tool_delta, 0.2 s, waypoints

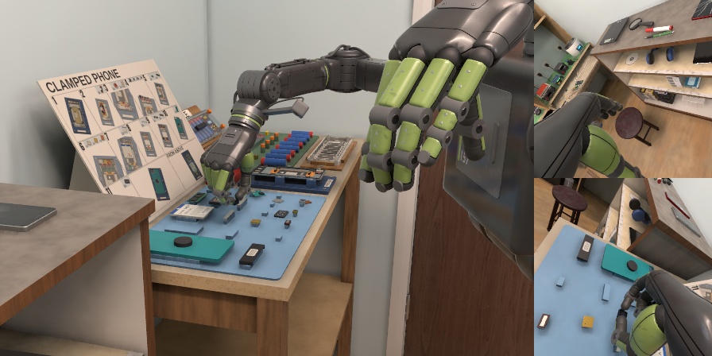R -58 343 967, 1 100 0, -56 0 -83, 3, tips 18 33 106, 19 58 108, 7 44 65, -10 42 58, -22 41 52. L 126 111 427, 0 100 0, 81 0 59, 96, tips 15 12 123, 21 -106 124, 4 -106 125, -13 -107 122, -28 -104 102. Base. Camera 388, 0 29 96, 100 -1 0

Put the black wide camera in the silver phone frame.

R478452483500500494497t500503499i500497498m500500500r500500500l500500500 L500500500500500500500
